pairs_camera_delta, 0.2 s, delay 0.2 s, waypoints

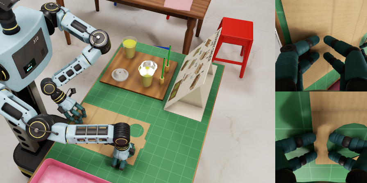R -65 304 1222, -2 64 76, 36 -71 61, 18, tips 19 -15 108, 19 19 108, -19 20 109, -19 -15 109. L -274 129 1325, 54 69 48, 76 -16 -63, 6, tips 19 12 131, 19 -11 131, -19 -11 131, -19 12 131. Base. Camera 1125, 2 -64 -77

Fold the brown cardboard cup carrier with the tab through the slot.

R: position x=-1 y=-18 z=-20 rotation rx=-2.9 ry=+5.5 rz=-4.7 grip=-15 thumb thumb_x=+0 thumb_y=+4 thumb_z=-2 index index_x=+0 index_y=-8 index_z=-4 middle middle_x=+0 middle_y=-8 middle_z=-4 ring ring_x=+0 ring_y=+8 ring_z=-4 | L: position x=+0 y=+3 z=+4 rotation rx=+0.1 ry=-0.2 rz=+0.2 grip=+18 thumb thumb_x=+0 thumb_y=+0 thumb_z=+0 index index_x=+0 index_y=-18 index_z=+4 middle middle_x=+0 middle_y=-17 middle_z=+4 ring ring_x=+0 ring_y=-1 ring_z=+0 | base forward=+0 left=+0 turn_left=+0.0
